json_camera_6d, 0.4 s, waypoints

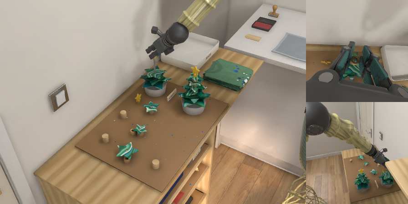R 1 -230 1677, -43 21 88, 75 -45 48, 22. Camera 1151, -3 -76 -65
{"arm": {"position": [0.001, -0.230, 1.677], "rotation": [-0.497, -0.867, -0.037, 0.752, -0.452, 0.480], "gripper": 0.022}}

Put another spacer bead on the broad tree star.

{"arm": {"position": [0.002, -0.217, 1.690], "rotation": [-0.497, -0.867, -0.038, 0.752, -0.452, 0.481], "gripper": 0.018}}
